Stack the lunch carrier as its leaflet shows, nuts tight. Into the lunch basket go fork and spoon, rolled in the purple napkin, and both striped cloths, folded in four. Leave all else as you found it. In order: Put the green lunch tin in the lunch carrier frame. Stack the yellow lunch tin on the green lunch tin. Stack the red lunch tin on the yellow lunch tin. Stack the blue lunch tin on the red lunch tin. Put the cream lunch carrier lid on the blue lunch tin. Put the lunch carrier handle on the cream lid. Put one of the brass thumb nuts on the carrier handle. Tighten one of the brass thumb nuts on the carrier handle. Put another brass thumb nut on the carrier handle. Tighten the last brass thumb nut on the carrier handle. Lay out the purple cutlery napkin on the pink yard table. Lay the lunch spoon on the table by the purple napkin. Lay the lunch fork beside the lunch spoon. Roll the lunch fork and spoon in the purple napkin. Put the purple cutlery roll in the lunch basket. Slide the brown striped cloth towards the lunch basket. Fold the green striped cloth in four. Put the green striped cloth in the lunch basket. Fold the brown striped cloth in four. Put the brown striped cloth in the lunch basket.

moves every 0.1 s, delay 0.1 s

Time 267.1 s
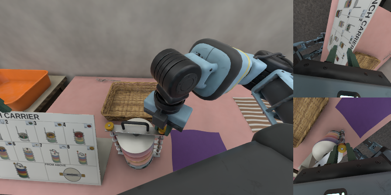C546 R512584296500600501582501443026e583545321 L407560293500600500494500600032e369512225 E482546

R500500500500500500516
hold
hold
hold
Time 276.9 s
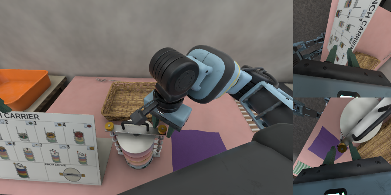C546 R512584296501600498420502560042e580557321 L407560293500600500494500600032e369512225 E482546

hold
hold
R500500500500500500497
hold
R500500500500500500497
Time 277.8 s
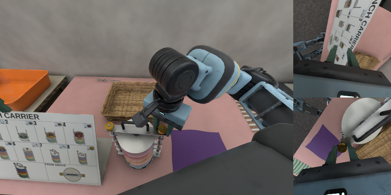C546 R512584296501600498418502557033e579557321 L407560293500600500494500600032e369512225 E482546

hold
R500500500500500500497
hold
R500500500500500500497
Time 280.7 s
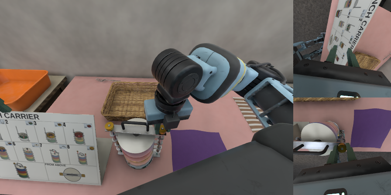C546 R512584296499600501599501510026e582553321 L407560293500600500494500600032e369512225 E482546

R500500500500539500500
R500500500500540500500
R500500500500536500500
R500500500500521500500
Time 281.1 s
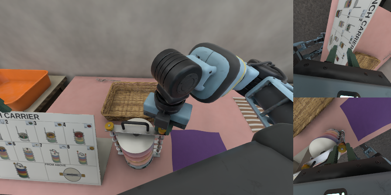C546 R512584296499600501588501453026e582552321 L407560293500600500494500600032e369512225 E482546

hold
hold
R500500500500500500516
hold
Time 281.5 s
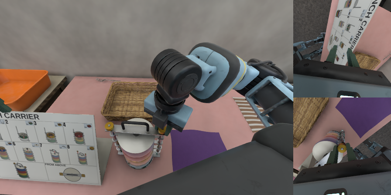C546 R512584296500600501582501443027e582551321 L407560293500600500494500600032e369512225 E482546

hold
hold
hold
R500500500500495500500
R500500500500477500500
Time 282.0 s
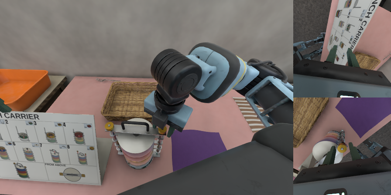C546 R512584296500600501583501444042e582551321 L407560293500600500494500600032e369512225 E482546

R500500500500460500500
R500500500500452500500
R500500500500451500500
R499500499500451500500
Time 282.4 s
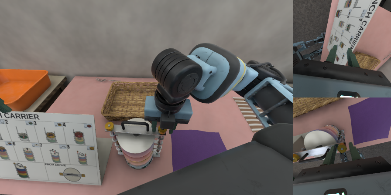C546 R512584296499600500600501500042e582552321 L407560293500600500494500600032e369512225 E482546

R499500499500451500500
R500500500500451500500
R501500500500451500500
R500500500500450500500
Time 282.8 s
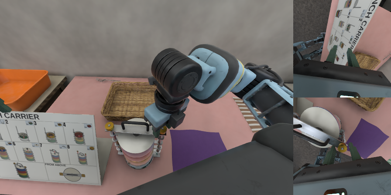C546 R512584296499600499574501568042e581554321 L407560293500600500494500600032e369512225 E482546

R500500500500451500500
R500500501500451500500
R500500501500451500500
R500500500500451500500
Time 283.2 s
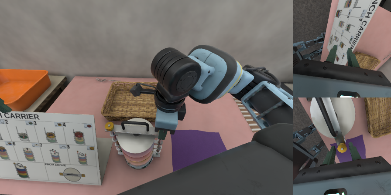C546 R512584296499600498508502600042e581556321 L407560293500600500494500600032e369512225 E482546

R500500499500451500500
R501500499500451500500
R501500500500451500500
R500500500500458500500
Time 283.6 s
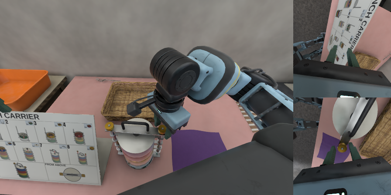C546 R512584296501600498438502578042e580558321 L407560293500600500494500600032e369512225 E482546

R499500500500478500500
hold
hold
R501500501500500500500
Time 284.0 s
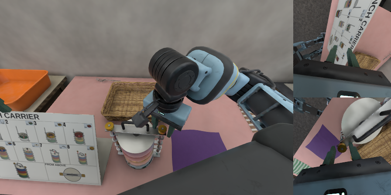C546 R512584296501600498418502557042e579558321 L407560293500600500494500600032e369512225 E482546

hold
hold
hold
R500501500500500500497
hold
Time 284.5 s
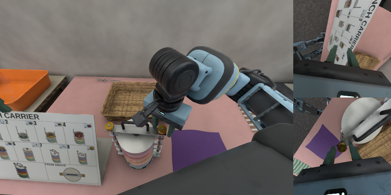C546 R512584296501600498418502557042e579558321 L407560293500600500494500600032e369512225 E482546

R500500499500500500497
hold
R500500500500500500497
hold
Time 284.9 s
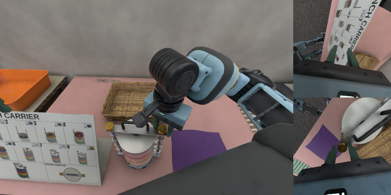C546 R512584296501600498418502557033e579558321 L407560293500600500494500600032e369512225 E482546

R500500500500500500497
hold
R500500500500500500497
hold
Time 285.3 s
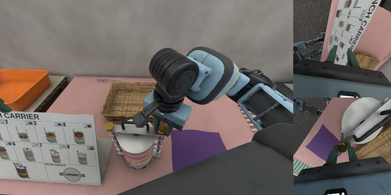C546 R512584296501600498418502557027e579558320 L407560293500600500494500600032e369512225 E482546

R500500500500500500497
hold
R500500500500500500497
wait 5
R500500500500506500500
R500500500500522500500
R500500500500534500500
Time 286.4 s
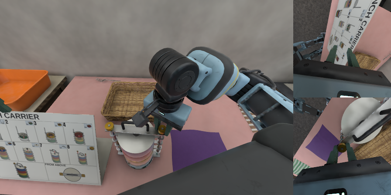C546 R512584296501600498420502560026e579558320 L407560293500600500494500600032e369512225 E482546

R500500500500539500500
R500500500500539500500
R500500500500539500500
R500500500500539500500
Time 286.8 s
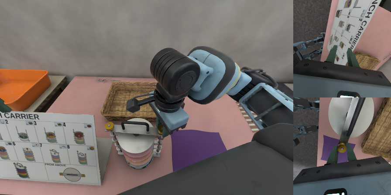C546 R512584296500600498464502593026e580558320 L407560293500600500494500600032e369512225 E482546

R500500500500540500500
R500500500500540500500
R500500500500539500500
R500500500500539500500
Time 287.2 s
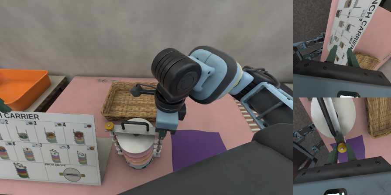C546 R512584296499600499523502597026e581557320 L407560293500600500494500600032e369512225 E482546

R500500500500539500500
R500500500500539500500
R500500500500539500500
R500500500500540500500
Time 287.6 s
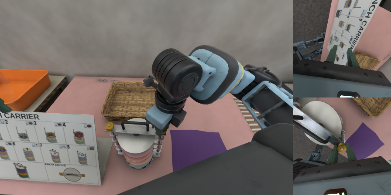C546 R512584296499600499573501568026e581556320 L407560293500600500494500600032e369512225 E482546

R500500500500540500500
R500500500500539500500
R500500500500539500500
R500500500499539500500
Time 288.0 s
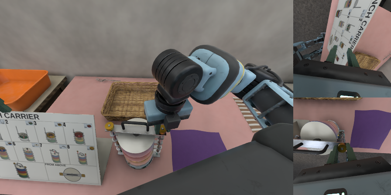C546 R512584296499600501599501515026e581555321 L407560293500600500494500600032e369512225 E482546

R500500500499539500500
R500500500500539500500
R500500500500533500500
R500500500500518500500
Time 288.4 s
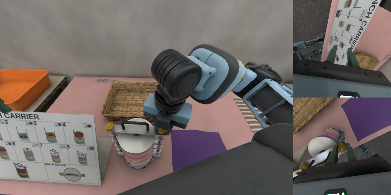C546 R512584296499600501590501457026e581554321 L407560293500600500494500600032e369512225 E482546

hold
hold
R500500500500500500516
hold
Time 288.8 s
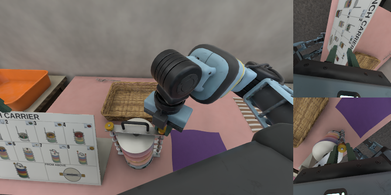C546 R512584296499600501582501443026e581553321 L407560293500600500494500600032e369512225 E482546

hold
hold
hold
R500500500500492500500
R500500500500473500500
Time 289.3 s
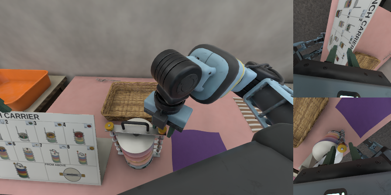C546 R512584296499600501582501443042e581553321 L407560293500600500494500600032e369512225 E482546

R500500500500457500500
R500500500500452500500
R500500500500451500500
R499500500500451500500
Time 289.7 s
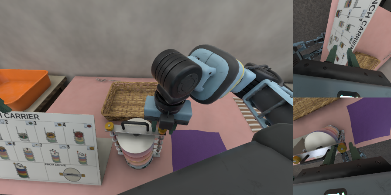C546 R512584296499600500600501494042e581555321 L407560293500600500494500600032e369512225 E482546

R499500500500451500500
R500500500500451500500
R501500500500451500500
R501500500500451500500
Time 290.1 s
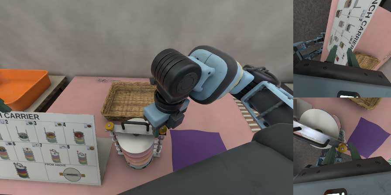C546 R512584296499600499577501564042e581556321 L407560293500600500494500600032e369512225 E482546

R500500500500451500500
R500500500500451500500
R500500500500451500500
R500500500500451500500
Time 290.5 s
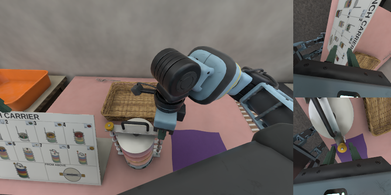C546 R512584296500600498513502599042e580558320 L407560293500600500494500600032e369512225 E482546

R500500500500451500500
R500500499500451500500
R500500499500451500500
R501500500500462500500
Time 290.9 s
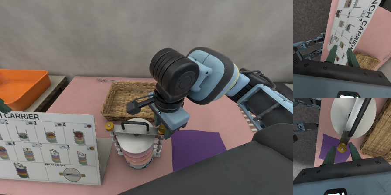C546 R512584296501600498442502582042e579559320 L407560293500600500494500600032e369512225 E482546

R500500501500482500500
hold
R500500500
R501500500500500500500
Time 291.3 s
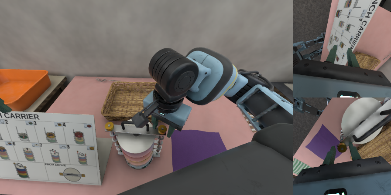C546 R512584296501600498418502557042e578560320 L407560293500600500494500600032e369512225 E482546

hold
R500500500
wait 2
R500500500500500500497
hold
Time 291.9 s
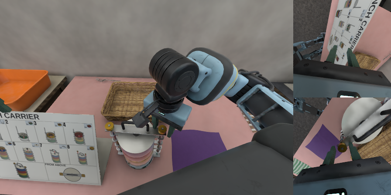C546 R512584296501600498418502557042e578560320 L407560293500600500494500600032e369512225 E482546

R500500500500500500497
hold
R500500500500500500497
hold
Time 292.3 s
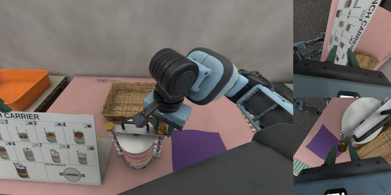C546 R512584296501600498418502557033e578560320 L407560293500600500494500600032e369512225 E482546

R500500500500500500497
hold
R500500500500500500497
hold
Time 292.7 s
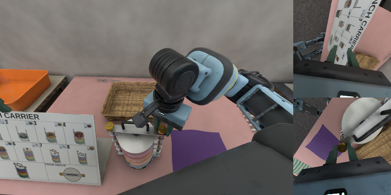C546 R512584296501600498418502557027e578560320 L407560293500600500494500600032e369512225 E482546

R500500500500500500497
hold
R500500500500500500497
hold
hold
hold
R500500500500500500497
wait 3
R500500500500509500500
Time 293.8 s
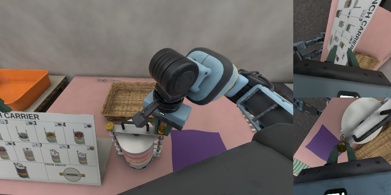C546 R512584296501600498418502557026e578560320 L407560293500600500494500600032e369512225 E482546

R500500500500525500500
R500500499500535500500
R500500499500539500500
R500500500500539500500
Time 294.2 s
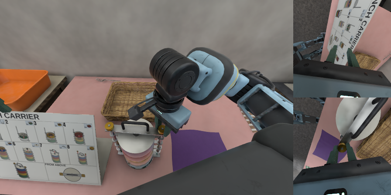C546 R512584296501600498440502580026e579559320 L407560293500600500494500600032e369512225 E482546

R500500500500539500500
R500500500500539500500
R500500500500540500500
R500500500500540500500
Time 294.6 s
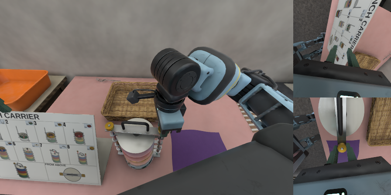C546 R512584296500600498495502600026e580558320 L407560293500600500494500600032e369512225 E482546

R500500500500539500500
R500500500500539500500
R500500500500539500500
R500500500500485500500
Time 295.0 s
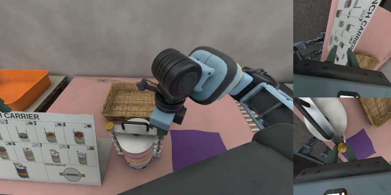C546 R512584296499600499552501585027e580557320 L407560293500600500494500600032e369512225 E482546

hold
hold
hold
hold
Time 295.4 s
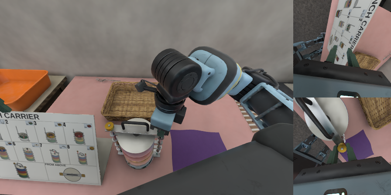C546 R512584296499600499540501591026e580558320 L407560293500600500494500600032e369512225 E482546

R500500500500500500516
hold
hold
hold
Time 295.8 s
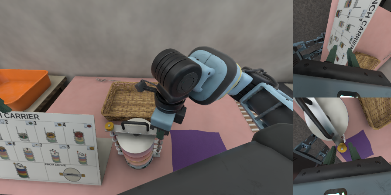C546 R512584296499600499540501591042e580558320 L407560293500600500494500600032e369512225 E482546

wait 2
R500500500500489500500
R500500500500468500500
R500500500500454500500
R500500500500451500500
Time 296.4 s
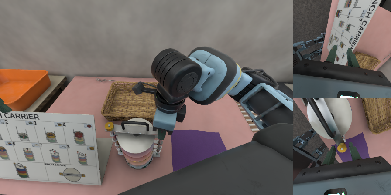C546 R512584296499600499519501598042e580558320 L407560293500600500494500600032e369512225 E482546

R500500500500450500500
R500500499500453500500
R500500499500471500500
hold
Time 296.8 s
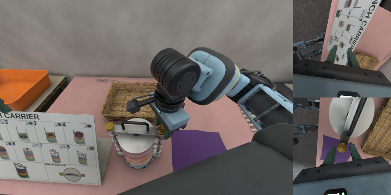C546 R512584296500600498448501585042e579559320 L407560293500600500494500600032e369512225 E482546

R500500501500499500500
hold
hold
hold
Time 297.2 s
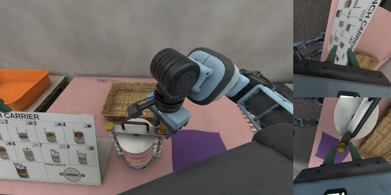C546 R512584296500600498441501581042e579559320 L407560293500600500494500600032e369512225 E482546

R500500500500500500497
hold
R500500500500500500497
hold
R500500500500500500497
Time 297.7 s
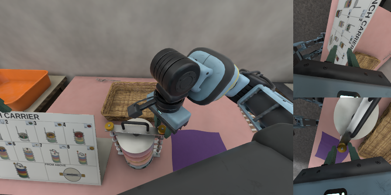C546 R512584296500600498441501581036e579559320 L407560293500600500494500600032e369512225 E482546

hold
R500500500500500500497
hold
R500500500500500500497
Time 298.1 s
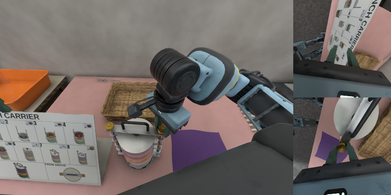C546 R512584296500600498441501581030e579559320 L407560293500600500494500600032e369512225 E482546

hold
R500500500500500500497
hold
R500500500500500500497
hold
hold
R500500500500500500497
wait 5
R500500500500502500500
R500500500500507500500
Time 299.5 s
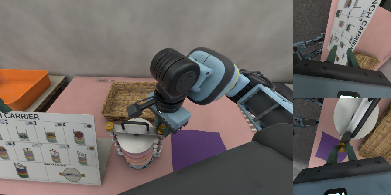C546 R512584296500600498441501581027e579559320 L407560293500600500494500600032e369512225 E482546

R500500500500510500500
R500500500500511500500
R500500500500511500500
R500500500500511500497
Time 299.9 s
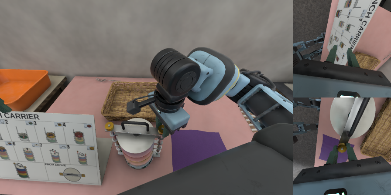C546 R512584296500600498454501589027e579559320 L407560293500600500494500600032e369512225 E482546

R500500500500511500497
R500500500500510500497
R500500500500510500497
R500500500500511500497
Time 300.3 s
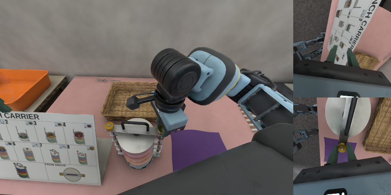C546 R512584296500600499468501595026e579559320 L407560293500600500494500600032e369512225 E482546

R500500500500511500500
R500500500500511500500
R500500500500510500500
R500500500500507500500
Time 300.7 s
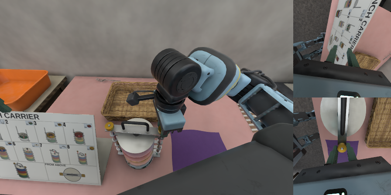C546 R512584296499600499483501599027e580559320 L407560293500600500494500600032e369512225 E482546

R500500500500505500500
R500500500500504500500
R500500500500499500500
hold
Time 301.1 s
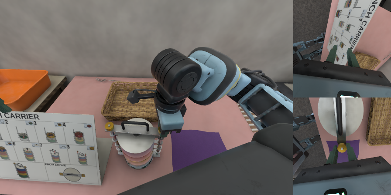C546 R512584296499600499489501599027e580559320 L407560293500600500494500600032e369512225 E482546

hold
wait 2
R500500500500500500515
hold
hold
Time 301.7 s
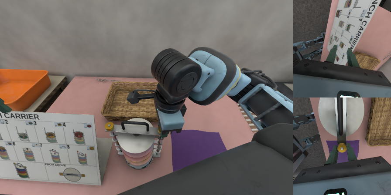C546 R512584296499600499488501599031e580559320 L407560293500600500494500600032e369512225 E482546

hold
hold
R500500500500490500500
R500500500500471500500
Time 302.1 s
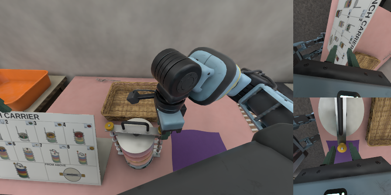C546 R512584296499600499486501599042e580559320 L407560293500600500494500600032e369512225 E482546

R500500500500458500500
R500500500500465500500
R500500500500483500500
hold
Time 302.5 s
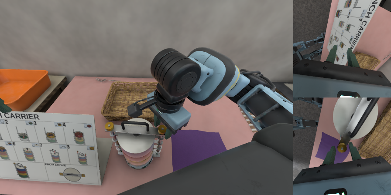C546 R512584296500600499440501580042e579559320 L407560293500600500494500600032e369512225 E482546

hold
hold
hold
R500500500500500500493
hold
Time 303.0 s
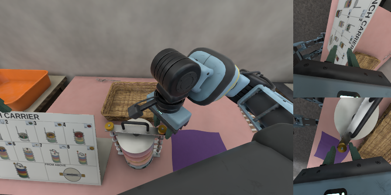C546 R512584296500600499439501580041e579560320 L407560293500600500494500600032e369512225 E482546

R500500500500500500493
hold
R500500500500501500493
hold
